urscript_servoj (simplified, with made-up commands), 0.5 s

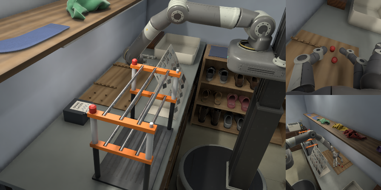R joints -12 79 -18 70 139 -57 53, 725 -217 82, 12 -82 -56, -97 -22 11, 38, tips 0 -32 176, 30 124 157, 0 30 178, -30 125 157. Torso joints 913. Base. Camera 262 1267 820, 22 -81 -54, -95 -30 5
servoj([-0.2067, 1.3768, -0.3078, 1.2197, 2.4184, -0.9883, 0.9173])
rq_move(191)
set_thumb([0.000, -0.032, 0.176])
set_index([0.030, 0.124, 0.157])
set_middle([0.000, 0.030, 0.178])
set_ring([-0.030, 0.125, 0.157])
set_torso([0.913])
set_base([0.000, 0.000, 0.0000])

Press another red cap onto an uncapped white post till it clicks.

servoj([-0.2289, 1.3681, -0.3489, 1.2930, 2.3205, -0.8591, 0.9267])
set_thumb([0.000, -0.032, 0.175])
set_index([0.030, 0.124, 0.158])
set_middle([0.000, 0.029, 0.178])
set_base([0.000, 0.000, 0.0001])
